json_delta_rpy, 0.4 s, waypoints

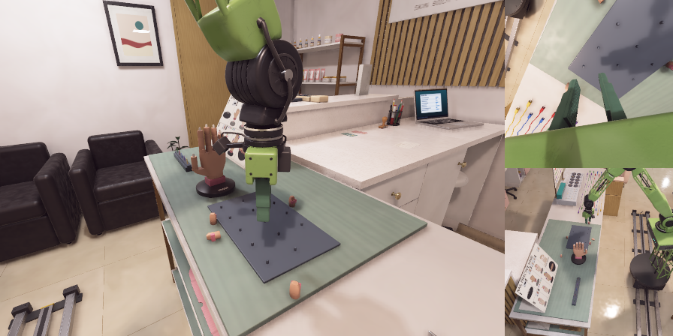R 782 -79 122, 0 0 -100, 75 66 0, 33. Base. Camera 525 -340 362, 61 70 -37, 74 -67 -3

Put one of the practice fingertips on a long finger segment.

{"arm": {"position": {"x": -20.8, "y": -93.5, "z": -69.6}, "rotation": {"roll": -0.1, "pitch": 0.1, "yaw": -11.9}}, "base": {"forward": 0.1, "left": 0.1, "turn_left": 0.0}}
